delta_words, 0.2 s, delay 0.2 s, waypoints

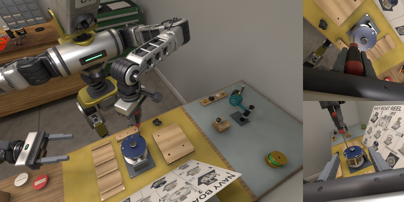R -305 455 209, 97 18 17, 17 0 -98, 66. L -77 438 308, 0 100 0, -50 0 -87, 29. Base. Camera 692, -3 75 66, 100 5 0

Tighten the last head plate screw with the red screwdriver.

R down 1 tipaway 0 L right 1 down 3 away 1 cw 50 close 29 B500500500
